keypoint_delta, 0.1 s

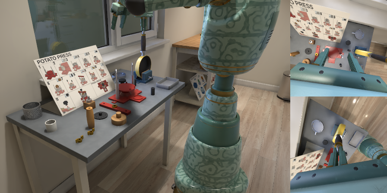R -10 200 1451, 0 100 -1, 99 0 13, 5. L -148 157 1230, -29 94 19, 55 0 83, 60. Base. Camera 1312, 0 42 91, 100 -1 0

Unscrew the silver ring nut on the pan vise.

R501501504507499491490499507 L500500501500500500500500500 B500500500
